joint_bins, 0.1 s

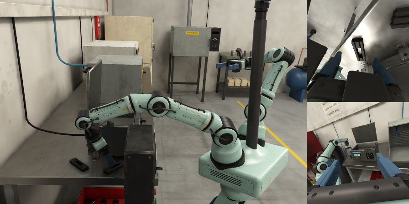R joints -18 -17 -55 106 53 99 73, 244 -288 391, 34 94 -7, 93 -35 -9, 94. L joints 42 41 -13 50 9 94 22, 314 540 70, -12 -41 -91, 96 -28 0, 84. Torso joints 330. Camera -500 1134 676, 64 -69 -32, -73 -69 3

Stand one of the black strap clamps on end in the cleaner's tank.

128 128 128 128 128 128 128 255 126 129 128 130 125 126 122 228 128
